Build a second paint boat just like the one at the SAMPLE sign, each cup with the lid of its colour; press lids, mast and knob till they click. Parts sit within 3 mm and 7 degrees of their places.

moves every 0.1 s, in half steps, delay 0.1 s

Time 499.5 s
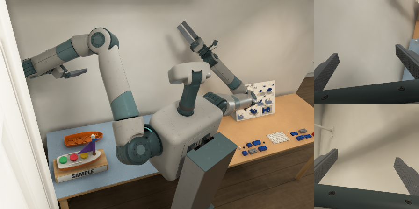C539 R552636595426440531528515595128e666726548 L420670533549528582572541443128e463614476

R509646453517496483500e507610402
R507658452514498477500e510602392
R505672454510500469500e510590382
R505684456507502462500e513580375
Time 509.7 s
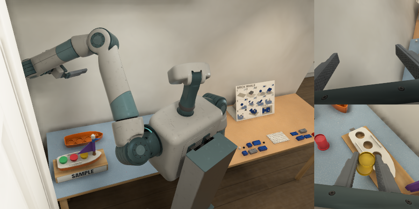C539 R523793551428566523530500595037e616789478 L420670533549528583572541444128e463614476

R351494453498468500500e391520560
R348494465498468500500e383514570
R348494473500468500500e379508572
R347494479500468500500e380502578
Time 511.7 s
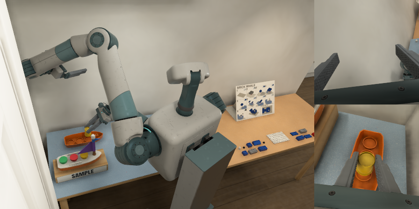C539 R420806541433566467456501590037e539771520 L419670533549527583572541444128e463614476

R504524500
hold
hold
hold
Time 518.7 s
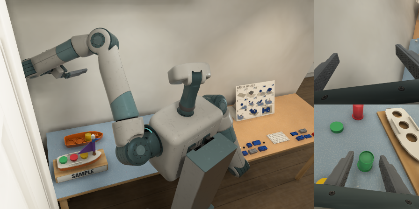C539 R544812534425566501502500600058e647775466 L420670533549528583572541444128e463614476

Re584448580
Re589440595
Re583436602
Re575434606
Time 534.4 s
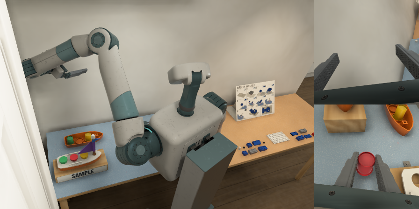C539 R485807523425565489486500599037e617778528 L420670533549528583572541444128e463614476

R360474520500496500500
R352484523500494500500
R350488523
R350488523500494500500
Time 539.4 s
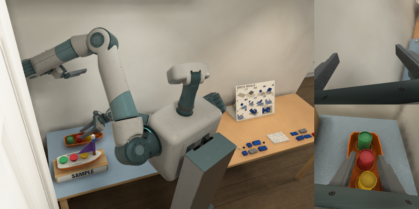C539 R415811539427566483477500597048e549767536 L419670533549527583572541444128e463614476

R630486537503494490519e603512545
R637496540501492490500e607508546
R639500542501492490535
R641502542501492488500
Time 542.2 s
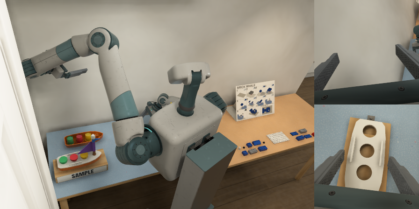C539 R507814568448583479463501593098e623754558 L420670533549528583572541444128e463614476

hold
hold
R492512493502500502500
R485526491
R479536488
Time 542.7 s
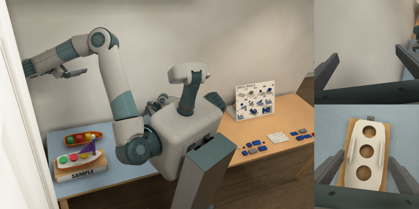C539 R506815568448583479463500593098e623755557 L420670533549528583572541444128e463614476

R479534488502502500500
R485524491
hold
hold
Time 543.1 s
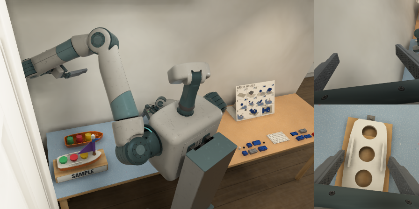C539 R503820567447583480464499593098e620758555 L420670533549528583572541444128e463614476

hold
hold
R500498496500500500470
hold
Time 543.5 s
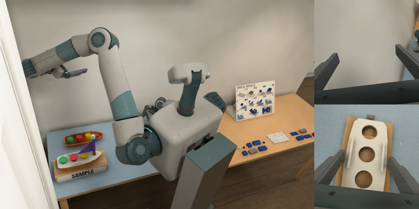C539 R503821566447583481464499593087e620758555 L420670533549528583572541444128e463614476

hold
R500498498
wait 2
R488474495
R473450490
R437438477
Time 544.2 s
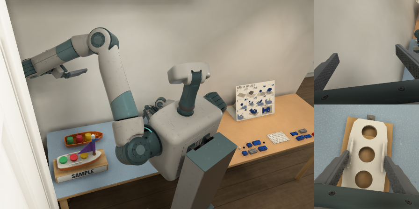C539 R503820566447583480464499593079e620758555 L420670533549528583572541444128e463614476

R404442467
R377458457
R363470456
R359478454
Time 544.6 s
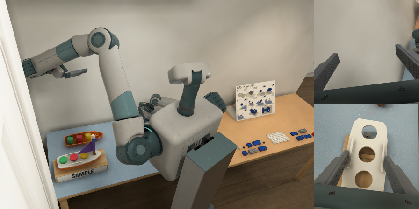C539 R488811562447583480464499593079e604760558 L420670533549528583572541444128e463614476

R357480454
R357480454
R357482452e353508477
R357482454e354502471
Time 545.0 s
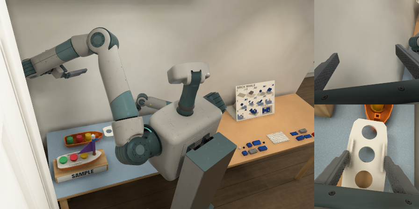C539 R466809555448583480464500593079e582762556 L420670533549528583572541444128e463614476

R357484452
R357482454
R357482454
R357482454
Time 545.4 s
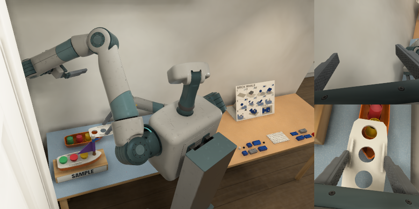C539 R443807548448583480464500593079e560761551 L419670533549528583572541444128e463614476

R359482454
R367488454
R379498459
R408514469
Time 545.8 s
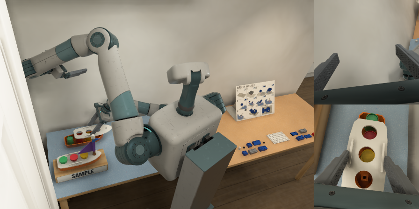C539 R421805541448583480464500593079e539755545 L419670533549527583572541444128e463614476

R441526482
R475526490500500502500
R492514497
hold
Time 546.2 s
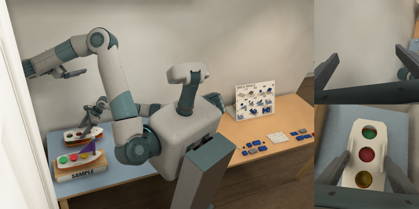C539 R411808537448583480464500593079e531752540 L419670533549527583572541444128e463614476

hold
hold
hold
hold
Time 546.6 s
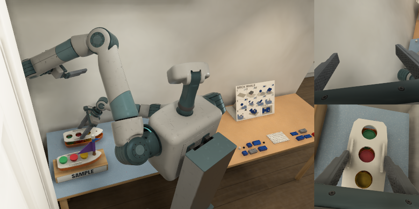C539 R411809537447583480464500593079e531753540 L419670533549527583572541444128e463614476

hold
R504496502
hold
hold
hold
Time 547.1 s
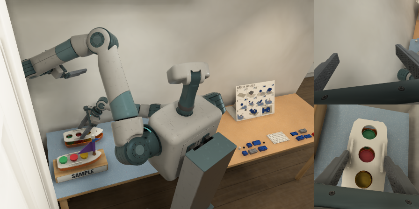C539 R411809538447583480464500593079e531752540 L419670533549527583572541444128e463614476

R504498498
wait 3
R502502500
R502506500
R502510498
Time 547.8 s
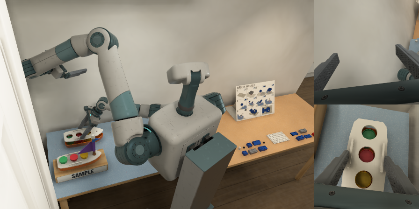C539 R411809538447583480464500593079e532753540 L419670533549527583572541444128e463614476

R504512498
R504514498
R504514500
R504514498
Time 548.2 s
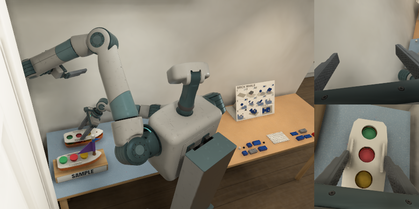C539 R411812538447583480464500593079e531753540 L419670533549527583572541444128e463614476

R502512498
R502512498502500500500
R502512498
R504514500
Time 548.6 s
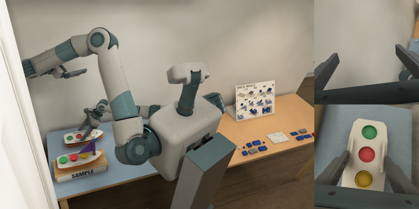C539 R411814538447583480464499593079e531754539 L419670533549527583572541444128e463614476

R504514500e491504487
R504514500
R502512498
hold
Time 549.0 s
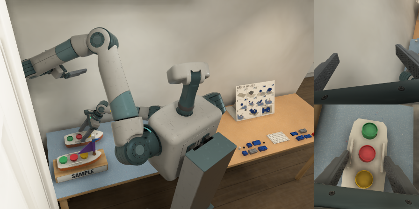C539 R411817538447583480464499593079e531755537 L419670533549527583572541444128e463614476

hold
hold
R502502498500500500511
hold
hold
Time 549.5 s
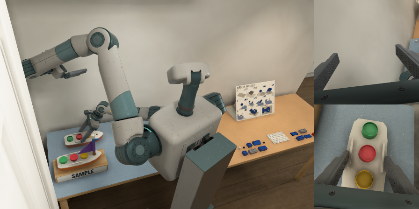C539 R411817538448583480464500593090e531755537 L419670533549527583572541444128e463614476

hold
R502500498
R510484501
R522462504
R548450499500502502500
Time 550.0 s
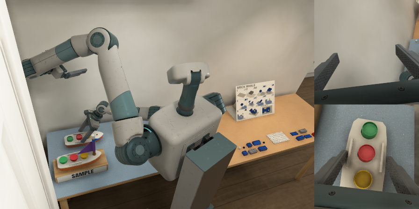C539 R411817538448583480464500593090e531755537 L419670533549527583572541444128e463614476

R579452486500502504500
R610472472498504506500
R629490459495504508482
R640502454495504510500e648572503
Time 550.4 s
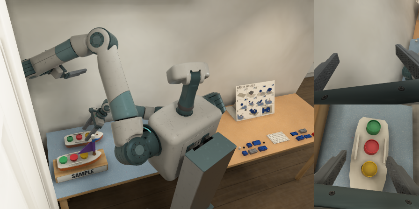C539 R423810536446582481465499594090e548762543 L419670533549527583572541444128e463614476

R642508452495504510476
R644510450495504510500
R644510452495506510500
R644512452495506510500
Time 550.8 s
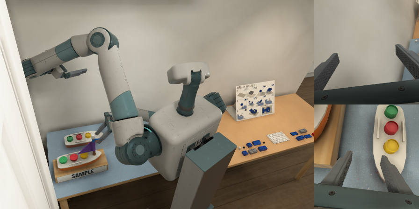C539 R445811529441578481468499595064e572772542 L419670533549527583572541444128e463614476

R644512450495506510500
R644512450495504512500
R644510450495504512500
R644510452495504512500
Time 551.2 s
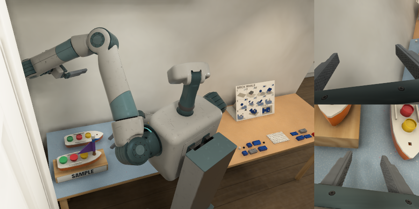C539 R467813522436574481471499596064e598777537 L420670533549527583572541443128e463614476

R642510452495504510500
R642510452495504510500
R640510452495504510500
R638510454497506510500
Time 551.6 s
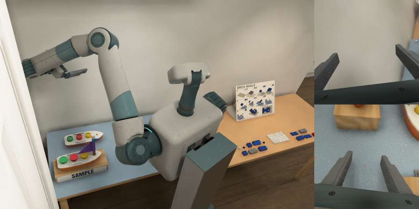C539 R489815515431570482474500597064e623775531 L420670533549528583572541443128e463614476

R632510455497506510500
R611514462497504508500
R582524470498502506500
R549524481
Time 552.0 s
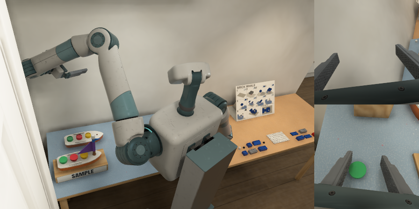C539 R509817509427566483477500597064e644768524 L420670533549528583572541444128e463614476

hold
hold
hold
hold
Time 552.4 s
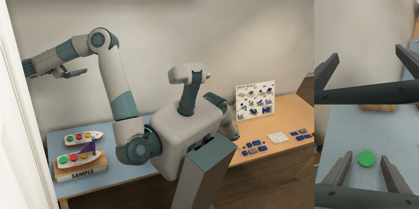C539 R513820507427566482477500597064e647767523 L420670533549528583572541444128e463614476

hold
hold
hold
R498500498
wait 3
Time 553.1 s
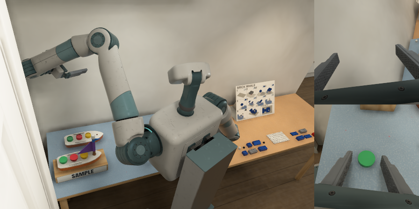C539 R513820507427566482477500597064e647767523 L420670533549528583572541444128e463614476

R488514495
R476528494502500500500
R469536492
R470534494
R478524494
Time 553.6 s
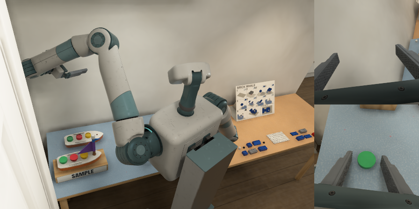C539 R510824507427566483477500597064e643770521 L420670533549528583572541444128e463614476

hold
hold
hold
hold
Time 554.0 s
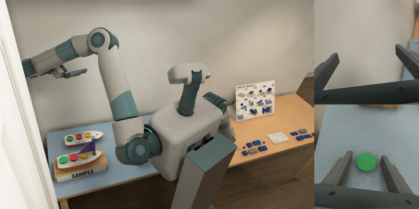C539 R508827506427566483477500597064e642771521 L420670533549528583572541444128e463614476

R500498498500502500469
hold
hold
hold
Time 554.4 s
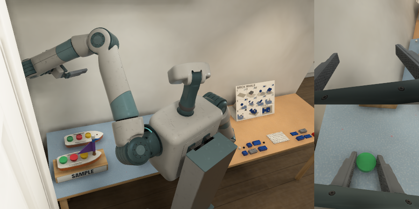C539 R508827506426566483478500597044e642772520 L420670533549528583572541444128e463614476

hold
hold
R490474501
R475450508
R442438526502498500500e445512540
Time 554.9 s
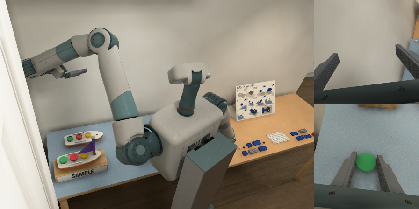C539 R507825506426566483478500597044e642772520 L420670533549528583572541444128e463614476

R412442546
R387456560
R375468567500498500500
R369476569
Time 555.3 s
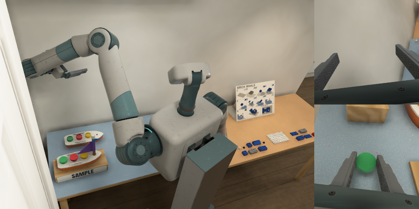C539 R491817515427566483477499597044e626775528 L420670533549528583572541444128e463614476

R367478569500498500500
R365478565
R363478560500498500500
R362478552
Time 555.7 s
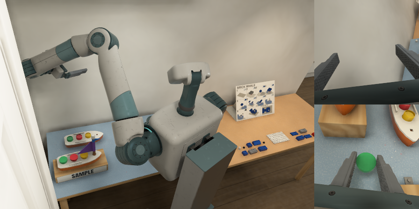C539 R470814525427566482476500597044e605777536 L420670533549528583572541444128e463614476

R358478544
R355478534
R354478526500498500500
R353478515
